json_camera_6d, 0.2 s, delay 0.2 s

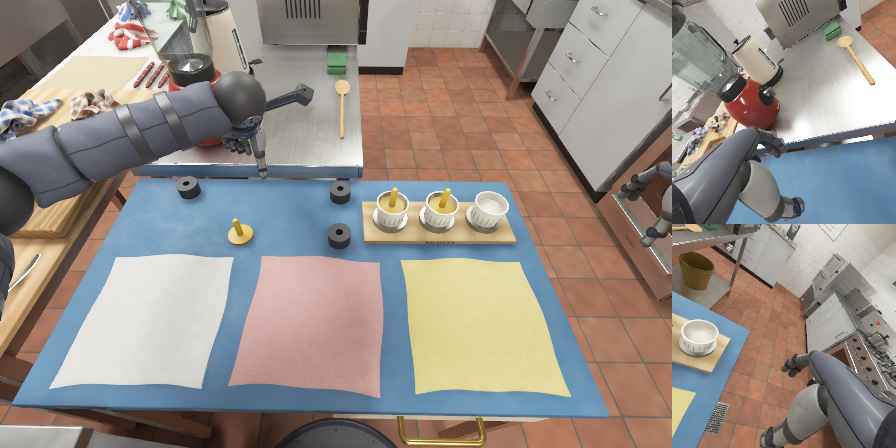R 500 -15 524, 0 62 79, 26 -76 60, 86, tips 15 -4 125, 24 97 126, 6 97 125, -10 40 66, -21 39 60. L -164 -133 661, 0 62 79, 42 71 -56, 65, tips 15 -7 124, 24 -87 125, 6 -87 125, -10 -41 66, -21 -39 60. Base. Head 0 52. Camera 1436, 0 -62 -79
{"right": {"position": [0.500, -0.015, 0.524], "rotation": [-0.965, -0.206, 0.164, 0.263, -0.758, 0.597], "gripper": 0.086, "thumb": [0.015, -0.004, 0.125], "index": [0.024, 0.097, 0.126], "middle": [0.006, 0.097, 0.125], "ring": [-0.010, 0.040, 0.066], "little": [-0.021, 0.039, 0.060]}, "left": {"position": [-0.164, -0.133, 0.661], "rotation": [0.908, -0.331, 0.257, 0.419, 0.713, -0.562], "gripper": 0.065, "thumb": [0.015, -0.007, 0.124], "index": [0.024, -0.087, 0.125], "middle": [0.006, -0.087, 0.125], "ring": [-0.010, -0.041, 0.066], "little": [-0.021, -0.039, 0.060]}, "base": [0.000, 0.000, 0.000], "head": [-0.001, 0.907]}

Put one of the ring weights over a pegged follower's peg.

{"right": {"position": [0.500, -0.015, 0.524], "rotation": [-0.965, -0.206, 0.164, 0.263, -0.758, 0.597], "gripper": 0.086, "thumb": [0.015, -0.004, 0.125], "index": [0.024, 0.097, 0.125], "middle": [0.006, 0.097, 0.125], "ring": [-0.010, 0.040, 0.065], "little": [-0.021, 0.039, 0.060]}, "left": {"position": [-0.219, -0.137, 0.676], "rotation": [0.814, -0.455, 0.362, 0.581, 0.641, -0.501], "gripper": 0.066, "thumb": [0.015, -0.007, 0.124], "index": [0.024, -0.087, 0.125], "middle": [0.006, -0.087, 0.126], "ring": [-0.010, -0.041, 0.066], "little": [-0.021, -0.040, 0.059]}, "base": [0.000, 0.000, 0.000], "head": [-0.001, 0.904]}
